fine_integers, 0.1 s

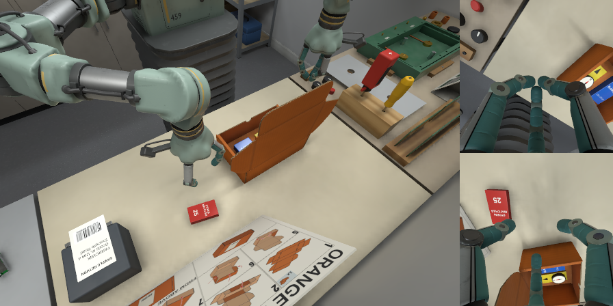R 534 -218 105, 0 1 -100, -74 68 1, 69, tips 0 -43 147, 36 21 147, -36 21 146. L 463 220 155, 0 0 -100, 94 -33 0, 6, tips 0 11 147, 9 -5 147, -9 -5 147. Base. Camera 800 -301 578, -46 30 -84, 55 84 1
53360,-21805,10482,12637,-28753,-106,6852,0,-4259,14659,3638,2111,14661,-3650,2103,14636,46331,22024,15505,25633,18163,10,578,0,1114,14651,947,-509,14680,-947,-514,14682,0,0,0

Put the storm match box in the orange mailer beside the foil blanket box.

59393,-23945,10332,12259,-28938,-7,6700,0,-4258,14600,3603,2089,14660,-3612,2104,14577,46318,22018,15517,25635,18161,8,591,0,1161,14659,890,-507,14650,-890,-512,14652,-1,0,1
